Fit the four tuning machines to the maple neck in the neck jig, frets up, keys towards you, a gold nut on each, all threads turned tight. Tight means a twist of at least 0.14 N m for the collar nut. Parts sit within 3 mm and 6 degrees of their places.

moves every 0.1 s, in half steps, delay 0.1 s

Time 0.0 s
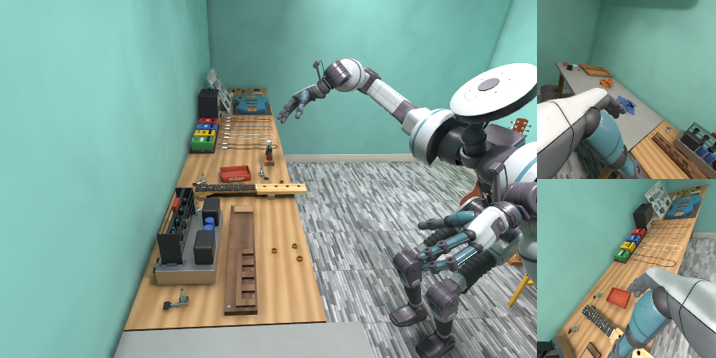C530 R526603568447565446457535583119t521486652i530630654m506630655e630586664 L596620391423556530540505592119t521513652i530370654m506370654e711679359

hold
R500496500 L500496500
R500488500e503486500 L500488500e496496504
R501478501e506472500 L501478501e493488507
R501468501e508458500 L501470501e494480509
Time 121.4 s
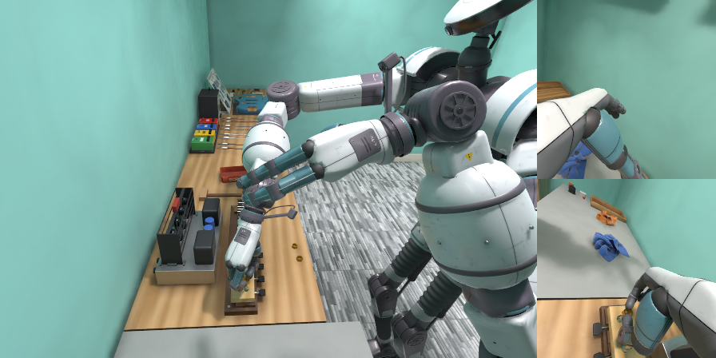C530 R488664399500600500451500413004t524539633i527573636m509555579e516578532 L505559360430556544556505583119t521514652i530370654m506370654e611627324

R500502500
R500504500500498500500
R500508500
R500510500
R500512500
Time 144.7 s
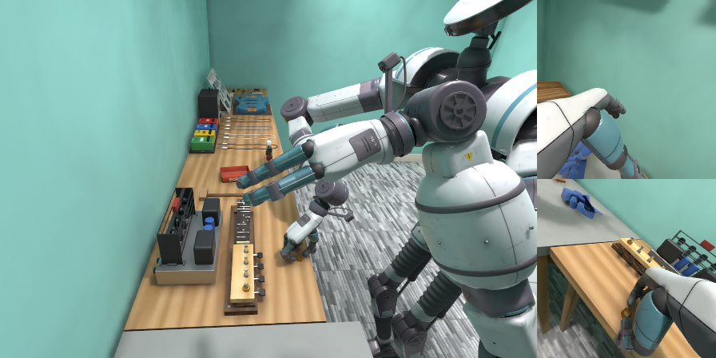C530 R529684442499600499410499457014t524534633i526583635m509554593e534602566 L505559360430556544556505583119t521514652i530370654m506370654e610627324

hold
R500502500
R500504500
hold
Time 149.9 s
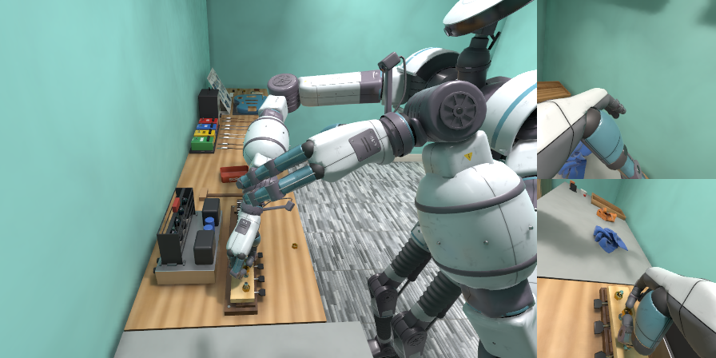C530 R487667412499600500451499413005t524539633i527574635m509555579e517574542 L505559360430556544556505583119t521514652i530370654m506370654e610627324

R501512501
R500512500
R500510500
R500508500
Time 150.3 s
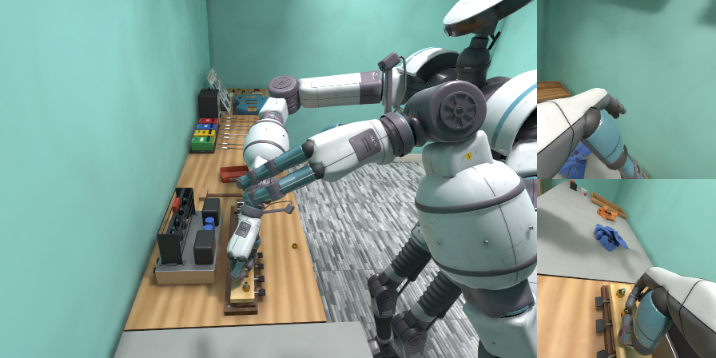C530 R487670412499600500451499413005t524539633i527574635m509555579e518576542 L505559360430556544556505583119t521514652i530370654m506370654e610627324

R500506500
R500504500
R500504500
hold
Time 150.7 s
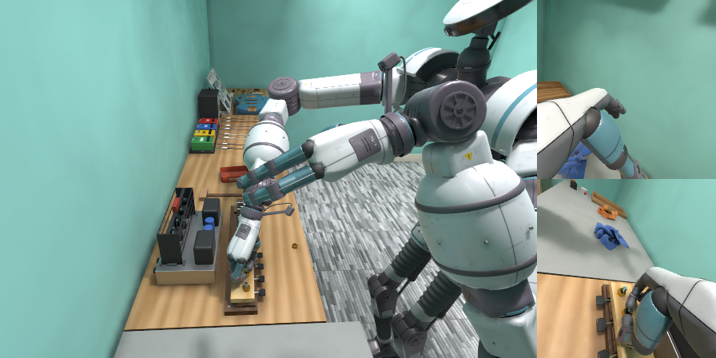C530 R487671412499600500451499413005t524539633i527574635m509555579e518577542 L505559360430556544556505583119t521514652i530370654m506370654e610627324

hold
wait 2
R500502500501518499500
R501504501501538499500e506528497
R501504501503558500500
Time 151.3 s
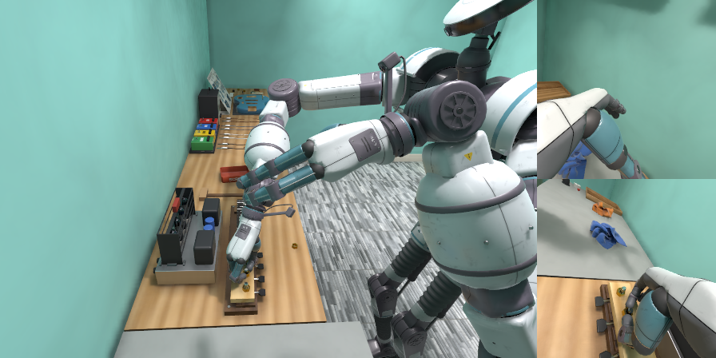C530 R487671412500600500444500417005t524539633i527574635m509555579e518579542 L505559360430556544556505583119t521514652i530370654m506370654e610627324

R501504501501574501500e508552477
R501504501501588501500
R501504501501592501500e503550442
R501504501503580503500
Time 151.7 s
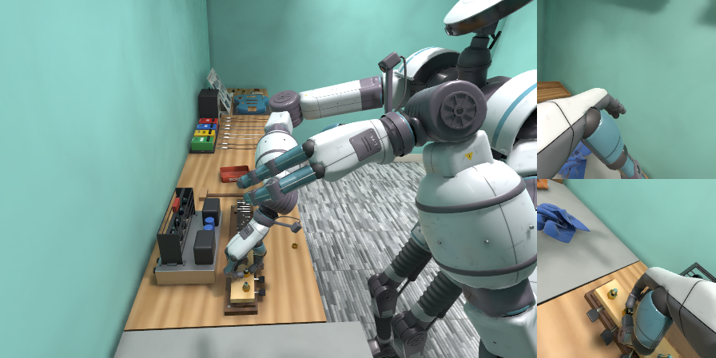C530 R487672413501600500408501461005t524539633i527574635m509555579e520589538 L505559360430556544556505583119t521514652i530370654m506370654e611627324

R503504500503562503500
R501504499501534501500
R500504500503512500500
Re496494490
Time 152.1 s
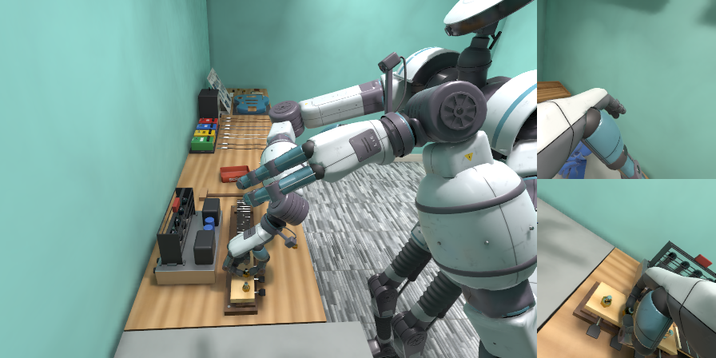C530 R488672413500600500400500497005t524539633i527574635m509555579e520596529 L505559360430556544556505583119t521514652i530370654m506370654e610627324

hold
hold
R500500500500500500500
hold
hold
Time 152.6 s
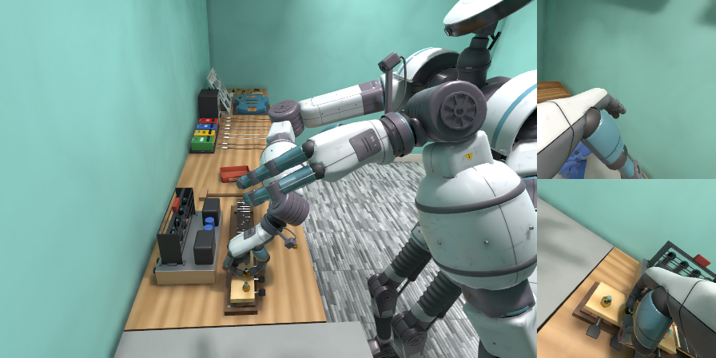C530 R488671413500600500400500497005t524539633i527574635m509555579e520595528 L505559360430556544556505583119t521514652i530370654m506370654e610627324

hold
R499502499500498500500t501504499m500501499
R499504499500496500500t501502499i500498499
R499504501500494500500t500499500i500501500m500499500
R501504499m500499501
R515504490500498500500t500499500i500501500
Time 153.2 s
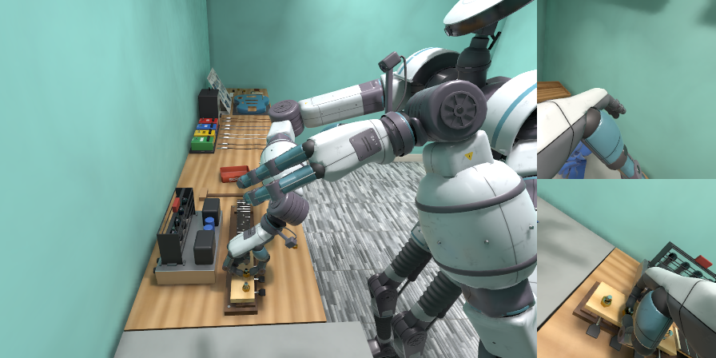C530 R488672413500600500400500495006t524539633i527574635m509556579e520595528 L505559360430556544556505583119t521514652i530370654m506370654e610627324

R529502484t500499500i500501500
R520500497t500497500i500502500
R504502513t500496500i500502499
R502502524t500498500
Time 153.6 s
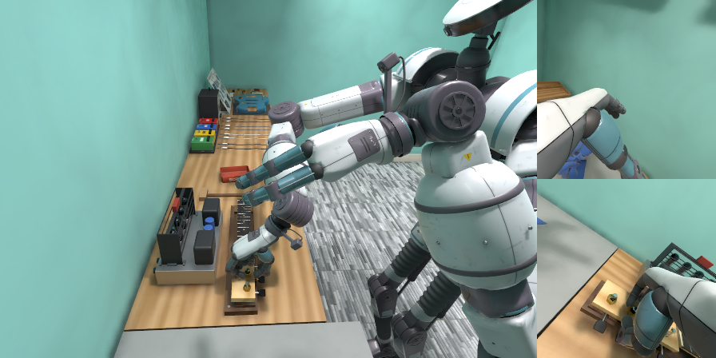C530 R491672411500600500400500494009t524537633i527579635m509555580e520596527 L505559360430556544556505583119t521514652i530370654m506370654e610627324

R502502527t500499500e500492523
R479504519e499490513
R456504505e497492497
R467500488
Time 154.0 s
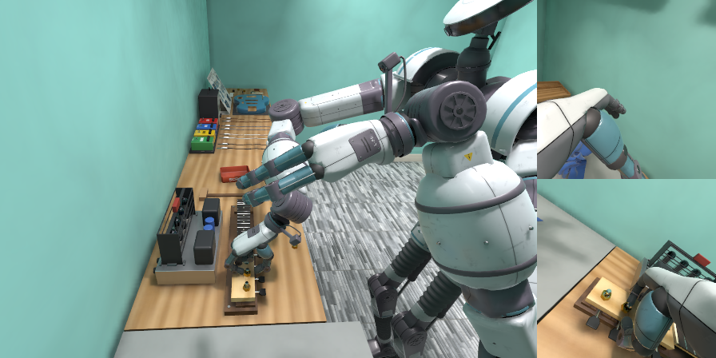C530 R489672415500600500400500494013t524535633i527581635m509555580e520594531 L505559360430556544556505583119t521514652i530370654m506370654e610627324

R495498476i499501500m500499505
R502500469
R498502470
R520500486t502501500
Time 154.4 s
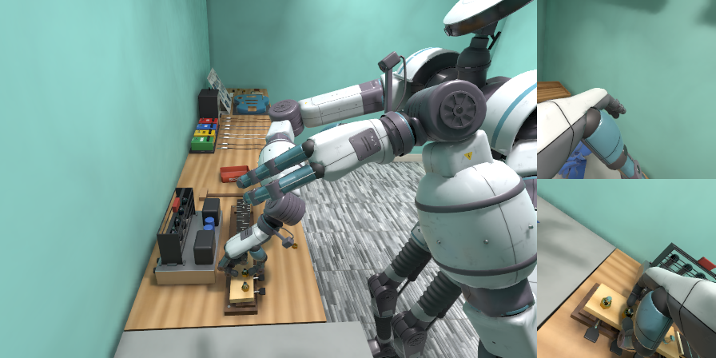C530 R486672412500600500400500494013t523534633i526581634m509554584e520595527 L505559360430556544556505583119t521514652i530370654m506370654e610627324

R545500502e500502503
R534500516m500500501
R505498524m500500505
R499500527i500499500
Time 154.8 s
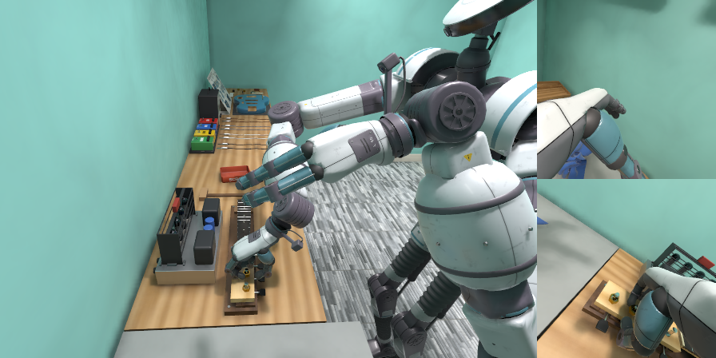C530 R491672411500600500400500494013t524535633i526582635m509554585e520595527 L505559360430556544556505583119t521514652i530370654m506370654e610627324

R500504525
R479504516i500498500
R456504505
R467500488e495492485
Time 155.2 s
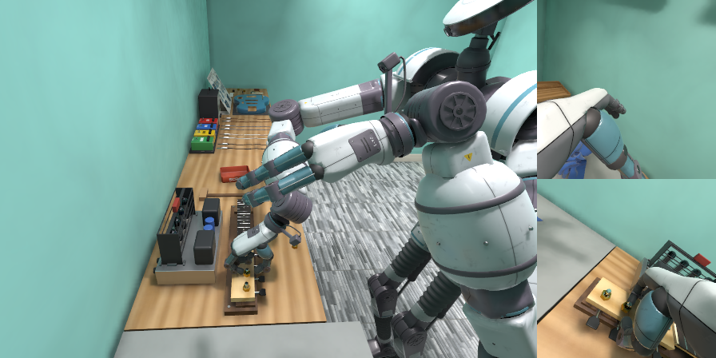C530 R489672415500600500400500494013t524535633i526582635m509554589e520595531 L505559360430556544556505583119t521514652i530370654m506370654e610627324

R495500476m500500501
R501500470t501501500
R498502470
R520502486
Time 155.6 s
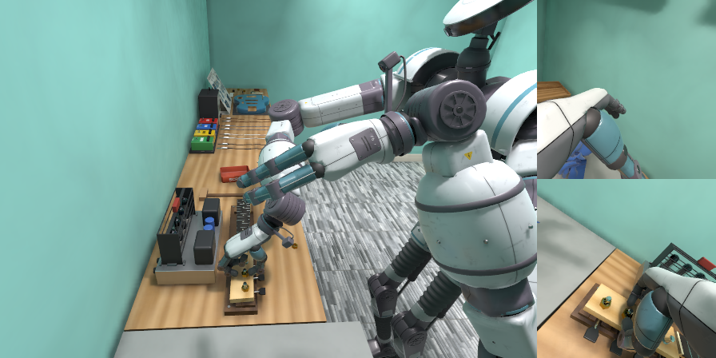C530 R486672412500600500400500494013t523534633i526581635m509554590e520594527 L505559360430556544556505583119t521514652i530370654m506370654e610627324

R545502502e503504503
R534500516t501501500
R509500522m500500501
R501504528t500501500
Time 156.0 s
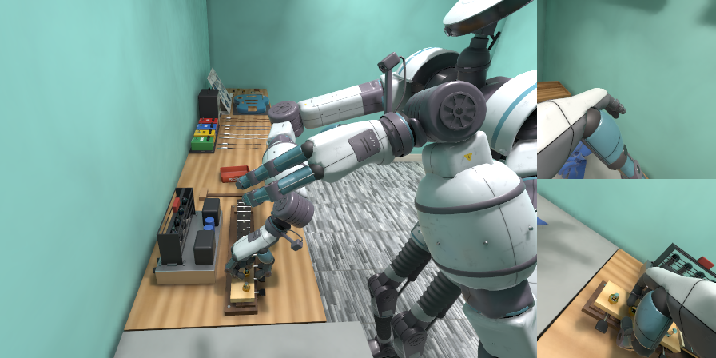C530 R491671411500600500400500494013t524535633i526582635m509554590e520595527 L505559360430556544556505583119t521514652i530370654m506370654e610627324

R501504528501500499500t499500500i500498500
R478504517i500497500
R456504505e497492497
R469500489e495492485
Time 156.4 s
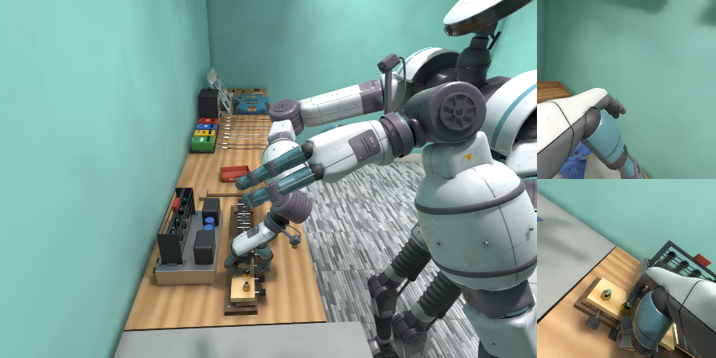C530 R489672415500600501400500493013t524535633i526582635m509554591e520595531 L505559360430556544556505583119t521514652i530370654m506370654e610627324

R495500476e497498477
R502502469t502501500i500501500
R498502470t503501500
R520502486t503502500
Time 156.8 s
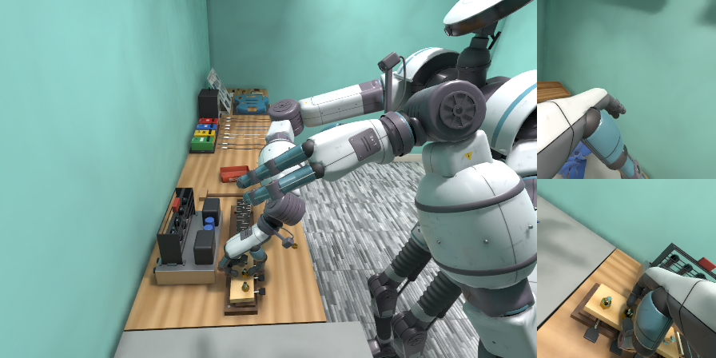C530 R486672412500600501400500493013t522533633i526581635m509554591e519594527 L505559360430556544556505583119t521514652i530370654m506370654e610627324

R545502502
R534500516
R508500524t499500500m500500501e500494520
R499502527
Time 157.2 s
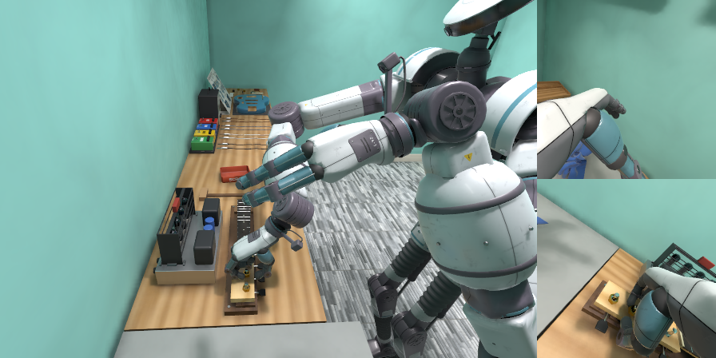C530 R491672411500600501400500494013t525535633i526582635m509554591e520596527 L505559360430556544556505583119t521514652i530370654m506370654e610627324

R503502528i499499500
R505502524
R503504520
R503504517i498497500
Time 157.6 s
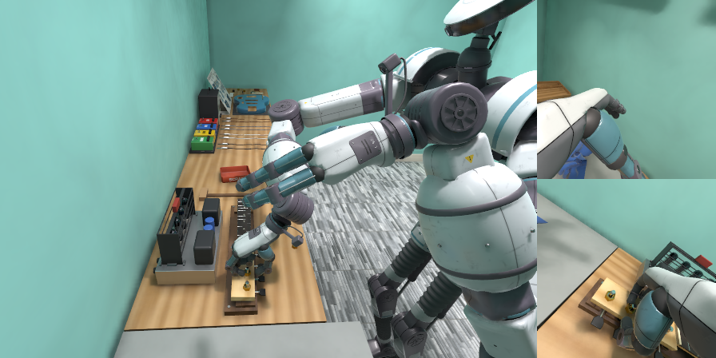C530 R491671413500600500400500492013t524535633i527584635m509554591e520595530 L505559359430556544555504583119t521514652i530370654m506370654e611627324

hold
R497506517i498496500
R472506515i498495500
R452508512e497494497
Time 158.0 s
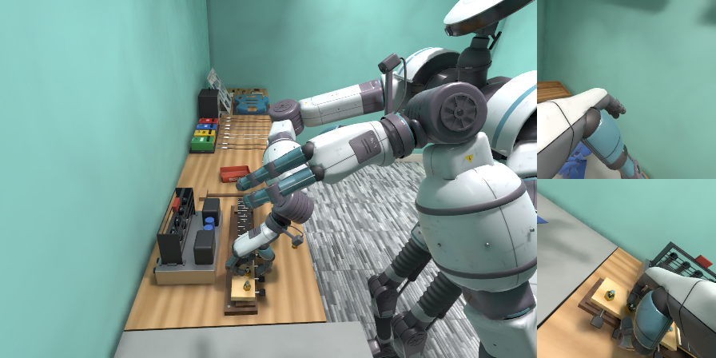C530 R491671413500600500400500492014t524535633i527584635m509554591e520595530 L505559359430556544556505583119t521514652i530370654m506370654e610627324

R467502496
R493500479
R501502467i499502500
R499502469t503502500i500502500
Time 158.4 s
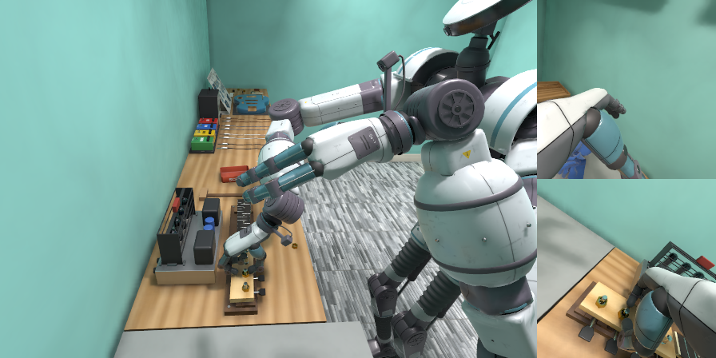C530 R485672414501600501400501494013t522533633i526579635m509554591e520594529 L505559361430556544556505583119t521514652i530370654m506370654e610627324

R521502484t504503499
R544504501i500501500e501504501
R533502515
R506504523t499500500
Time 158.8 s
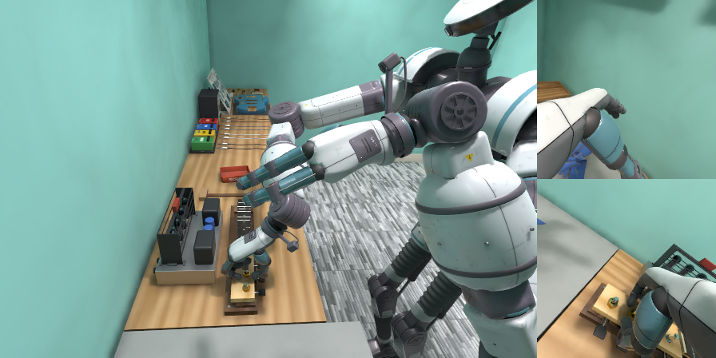C530 R490672410500600501400500494012t525535633i526581635m509554591e520595526 L505559360430556544556505583119t521514652i530370654m506370654e610627324

R500504525
R502504527t499499500
R479504516i500497499
R456504502e497492497
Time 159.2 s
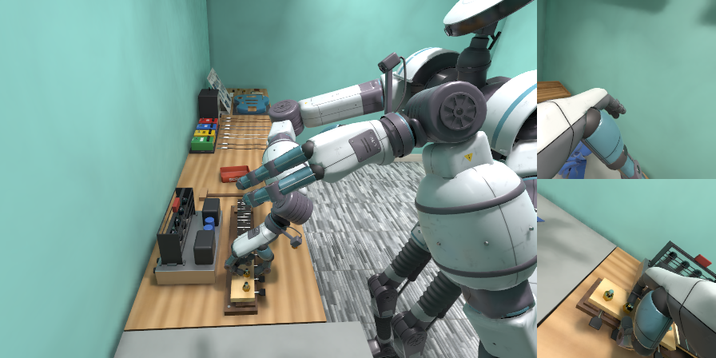C530 R491672414500600501400500494013t524535633i526584635m509554591e520595530 L505559360430556544556505583119t521514652i530370654m506370654e610627324

R467500488i500499500
R494500477
R501502470i500501501
R498502470t503501500
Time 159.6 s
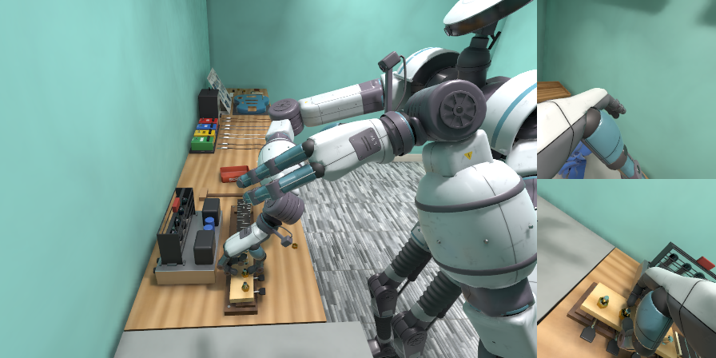C530 R485672414500600501400500494013t522534633i526581635m509554591e520594529 L505559360430556544556505583119t521514652i530370654m506370654e610627324

R520502486
R545504502t502501500e501504501
R533502515
R509502522t499500500
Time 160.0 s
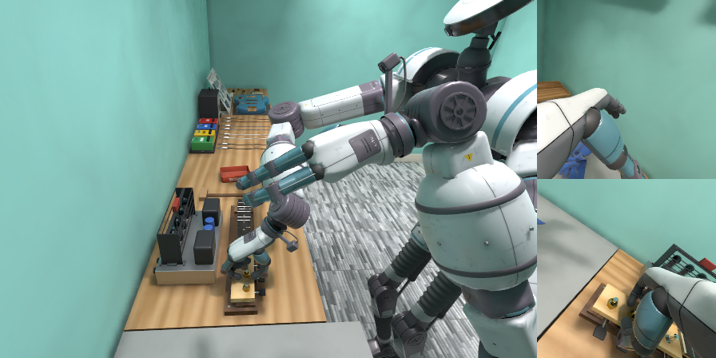C530 R490672410500600501400500494013t525535633i526582635m509554591e520595526 L505559360430556544556505583119t521514652i530370654m506370654e610627324

R502504527t499500500
R502504527
R479504516i500497499
R456504502e497492497
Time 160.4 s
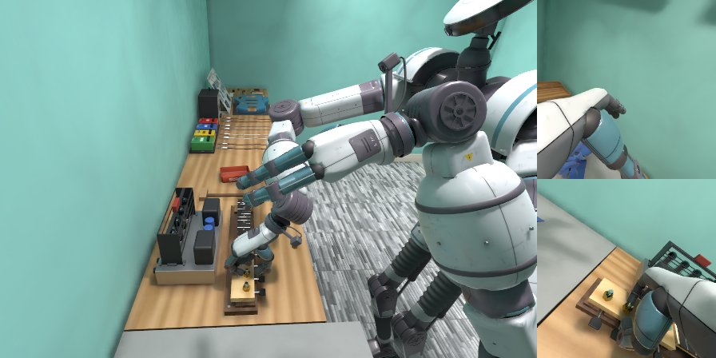C530 R491672415500600501400500494014t524535633i526584636m509554591e520595530 L505559360430556544556505583119t521514652i530370654m506370654e610627324

R469502486
R495500476
R501502470
R498502470t503502500i500501501
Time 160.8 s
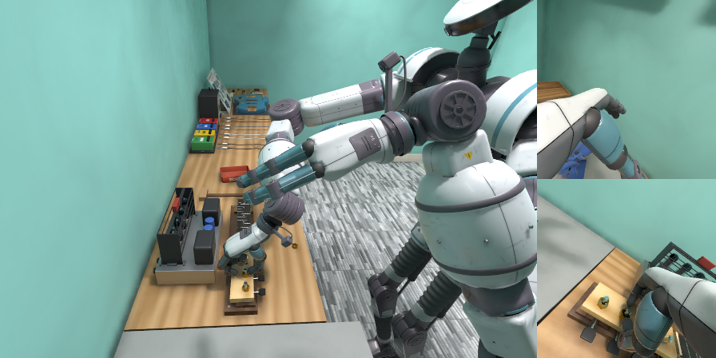C530 R486672413500600501400501493014t522533633i526581635m509554591e520594528 L505559360430556544556505583119t521514652i530370654m506370654e610627324

R520502486
R545504502t503503499e500504503
R533502515t501501500
R509504522t499500500
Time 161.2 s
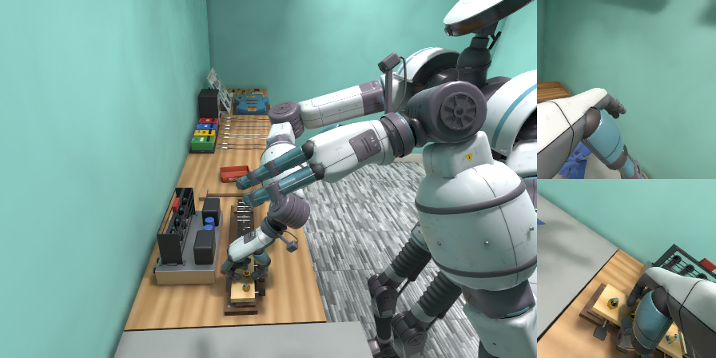C530 R490672410500600501400500494012t525535633i526582635m509554591e520595526 L505559360430556544556505583119t521514652i530370654m506370654e610627324

R502504527
R502504527
R481504517
R458504504i499497499e499492499
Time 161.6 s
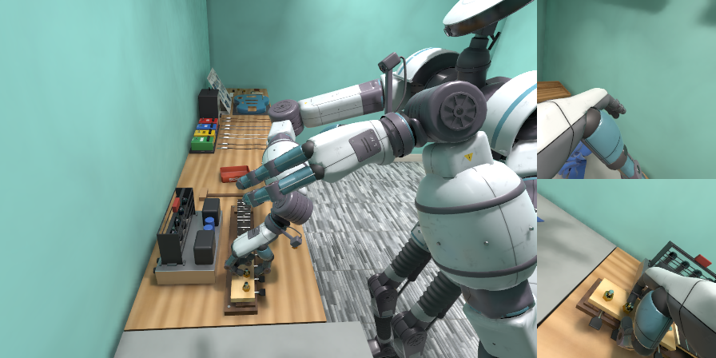C530 R490672414500600501400500494013t524535633i526584636m509554591e520595530 L505559360430556544556505583119t521514652i530370654m506370654e610627324

R469502489
R494500477
R501504470
R498502470t503502500
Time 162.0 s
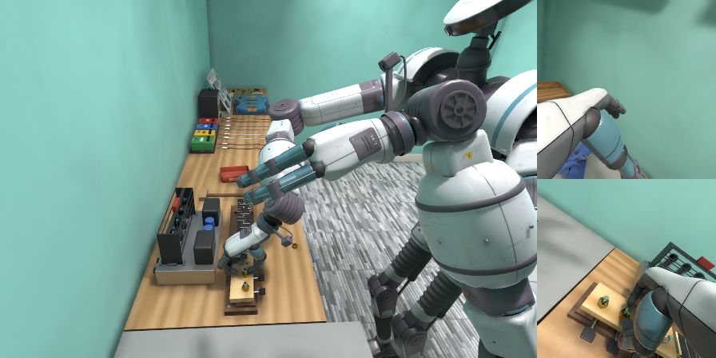C530 R486672413500600501400501493013t522533633i526581635m509554591e520594529 L505559360430556544556505583119t521514652i530370654m506370654e610627324

R520502486i500501501
R544504501t503503499i500501500e501504501
R533502515t501501499
R509504522
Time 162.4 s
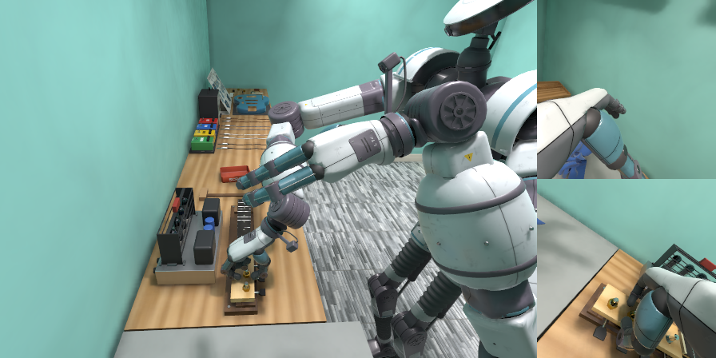C530 R489672410500600501400500494012t525535633i526581635m509554591e520595526 L505559360430556544556505583119t521514652i530370654m506370654e610627324

R502504527t499499500i500499500
R508502527
R509502517i500497500
hold
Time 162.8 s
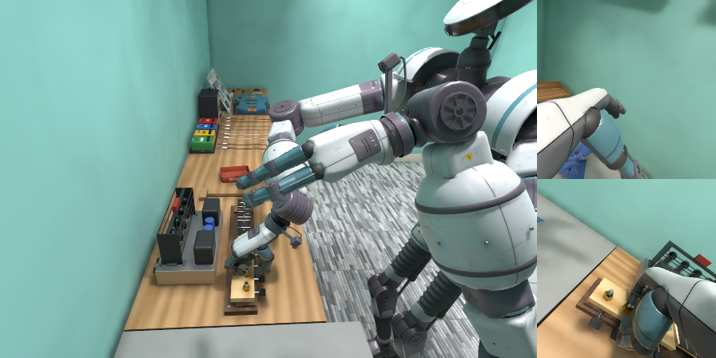C530 R491672414500600501400500494014t524535633i526584635m509554591e520595530 L505559360430556544556505583119t521514652i530370654m506370654e610627324

Ri500496500
R504504501
R499504501i501495499
R476504499
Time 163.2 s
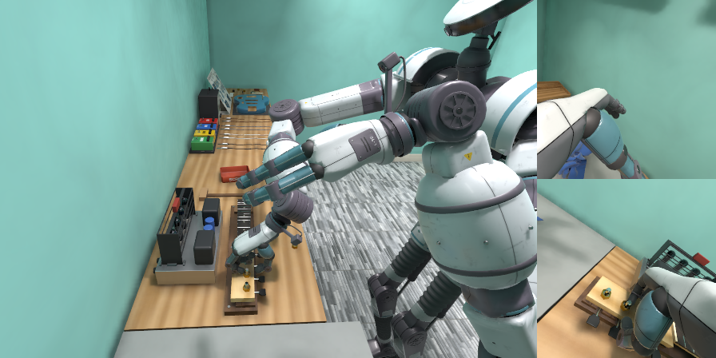C530 R491672415500600500400500494014t524534633i525584636m509554591e520595531 L505559360430556544556505583119t521514652i530370654m506370654e610627324

R455504495i501495499e496492490
R469500486e494492483
R494500477i499501501e497498477
R499502472i499503501
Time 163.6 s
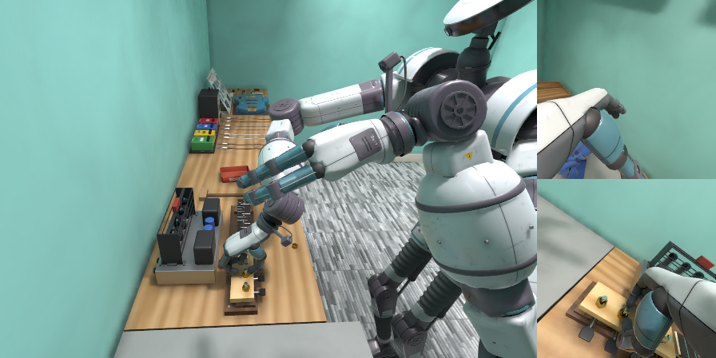C530 R485672414501600501400501494013t522533634i527578634m509554591e520594529 L505559360430556544556505583119t521514652i530370654m506370654e610627324

R498502470t503502500
R520504486i500502500
R544504501
R533502515e502500516
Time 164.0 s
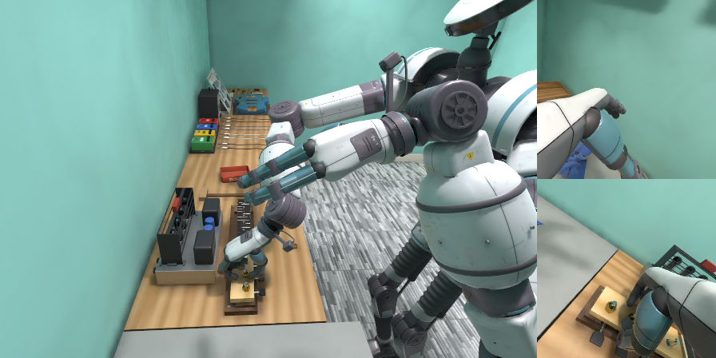C530 R487672409500600501400500494013t524534634i526581635m509554591e519595525 L505559360430556544556505583119t521514652i530370654m506370654e610627324

R509504522
R502504527
R502504527t499500500
R479502516
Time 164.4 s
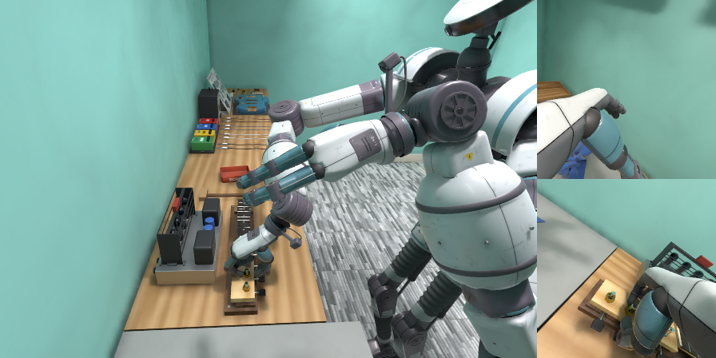C530 R490672413500600501400500493013t525535633i526584635m509554591e520594529 L505559360430556544556505583119t521514652i530370654m506370654e610627324

R458502504i500497500
R470502488e497494486
R495502476e495496476
R498502470t502502499
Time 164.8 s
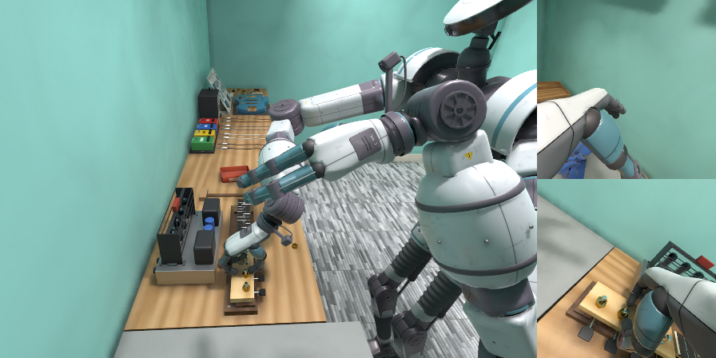C530 R485672414501600501400501494014t522533634i526581635m509554591e520594530 L505559360430556544556505583119t521514652i530370654m506370654e610627324

R497502472i500501500
R520502486t504503499
R544504501
R533502515e502502513
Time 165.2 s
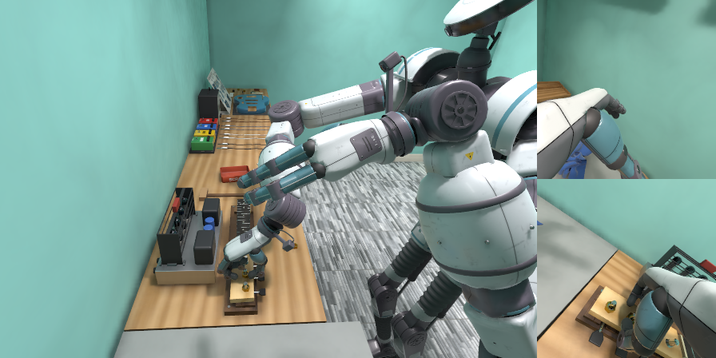C530 R487672410500600501400500494013t524534633i526582635m509554591e519595525 L505559360430556544556505583119t521514652i530370654m506370654e610627324

R509504522t499500500m500500501e500496517
R502504527
R502504530
R479504519i500496499
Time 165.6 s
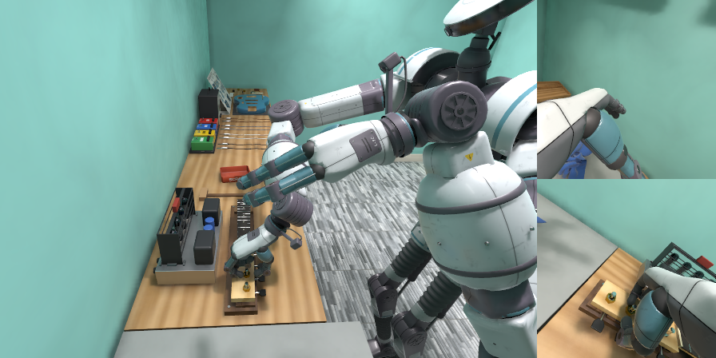C530 R491672413500600501400500493013t524535633i526584636m509554592e520594529 L505559360430556544556505583119t521514652i530370654m506370654e610627324

R458502504
R469500486i499498500e495494485
R495500476i499500500e495496476
R499502469i500501501e498500470
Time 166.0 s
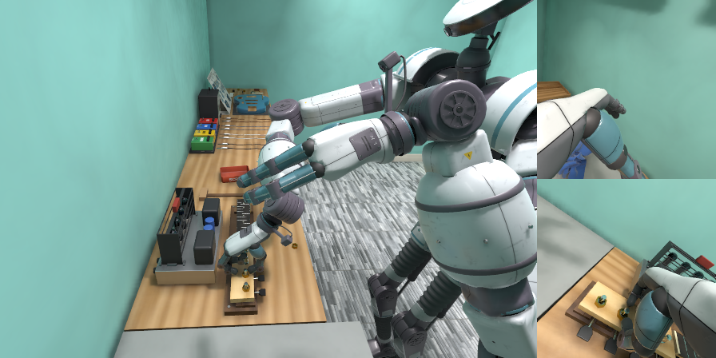C530 R485672415500600501400500494013t523533633i526581635m509554592e520594530 L505559360430556544556505583119t521514652i530370654m506370654e610627324

R498502468t506501500
R518502481t508502499
R542506499t505502499
R531502514t501501500
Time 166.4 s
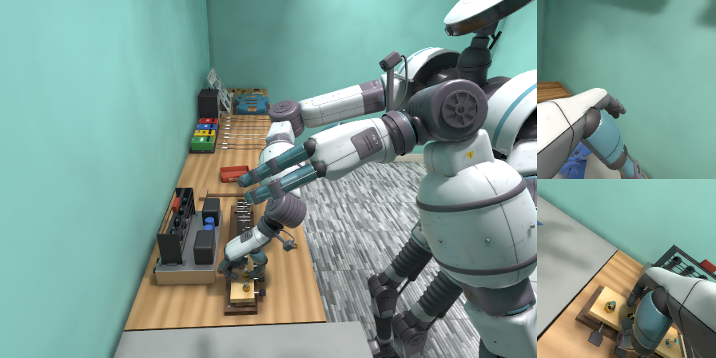C530 R487672410500600501400500493013t525534633i526581635m509554592e519594525 L505559360430556544555505583119t521514652i530370654m506370654e610627324

R509504522t499500500e500498517
R502504527t498500500e500494523
R502504530e500496525
R481504520e502496516
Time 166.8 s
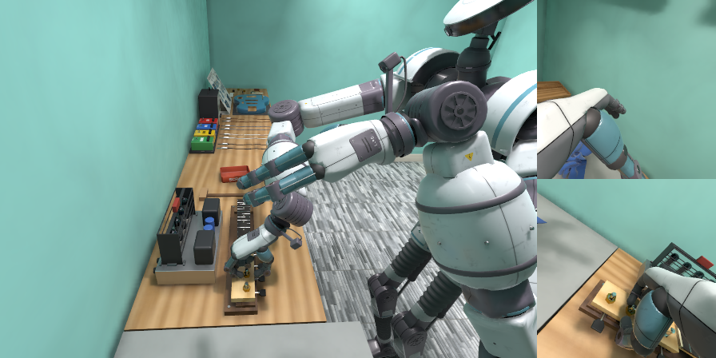C530 R490672413500600501400500493014t525535633i526584636m509554592e520594528 L505559360430556544556505583119t521514652i530370654m506370654e610627324

R458504504i500497499e499496499
R467500488
R495502476
R498502470
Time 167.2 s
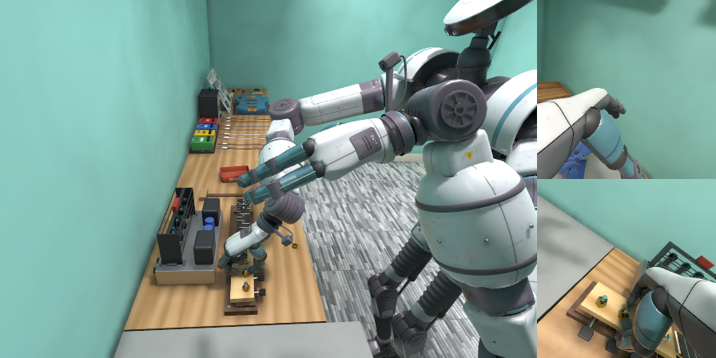C530 R486672414501600501400501493014t523533634i526581635m509554592e520594529 L505559360430556544556505583119t521514652i530370654m506370654e610627324

R491502472i500501500
R498504493
R510502513t502504499
R512502520
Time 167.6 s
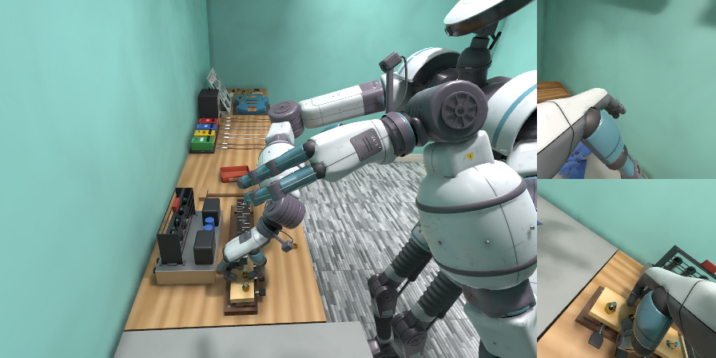C530 R486672410500600501400500493015t524533634i526582635m509554592e519595525 L505559360430556544556505583119t521514652i530370654m506370654e610627324

R509500514i500500501
R504500507
Rt499501500
Rt499500500
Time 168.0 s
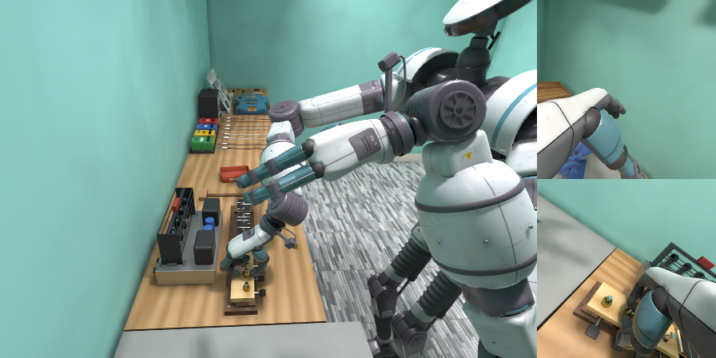C530 R487672413500600501400500494012t525536633i526582635m509554592e520595528 L505559360430556544556505583119t521514652i530370654m506370654e610627324

Rt499499500
Rt499498500i499501500
R500498500t499497500m500500501e497492497
R500492500t499498500i499502500
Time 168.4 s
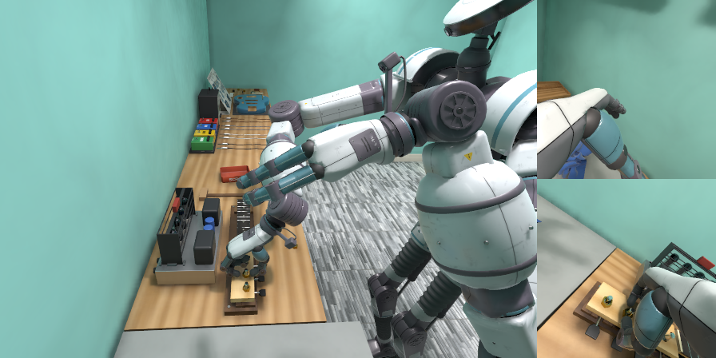C530 R487672413500600501400500494013t524535633i526582635m509554592e520595528 L505559360430556544556505583119t521514652i530370654m506370654e610627324

R500482500t500499500
R500474500
R500464500i500499500
R501460501i500499500
